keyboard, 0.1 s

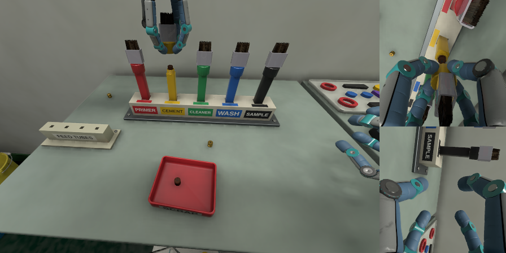R 272 162 148, -38 27 89, 57 -69 45, 49, tips 0 -31 123, 32 0 123, 0 32 123, -31 0 123. L -45 89 317, -1 100 0, -89 -1 45, 21, tips 0 17 122, 15 0 122, 0 -18 123, -19 0 123. Base. Head 12 46. Camera 271, 0 72 69, 100 0 0

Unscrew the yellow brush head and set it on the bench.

R> x1 L> r1 x16 middle -1 0 0
